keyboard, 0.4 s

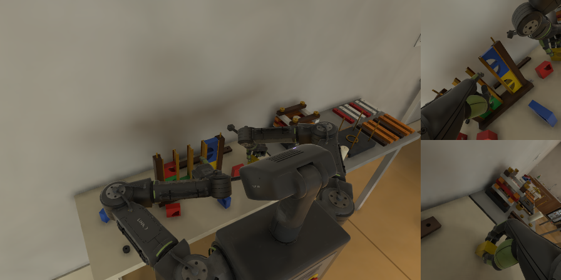R 247 924 948, -1 100 1, 74 0 67, 21, tips 15 27 125, 24 64 126, 6 64 126, -10 40 66, -22 39 60. L 24 813 686, -9 97 24, 35 25 -90, 0, tips 27 -83 87, 27 -143 97, 5 -40 64, -10 -37 59, -21 -38 54. Base. Camera 1736, 3 66 75, 100 -5 0

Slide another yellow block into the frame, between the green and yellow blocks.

R> r5 x18 thumb 3 25 -11 index -2 -13 -5 middle 0 -15 -7 ring 0 0 -4 little 1 1 -4
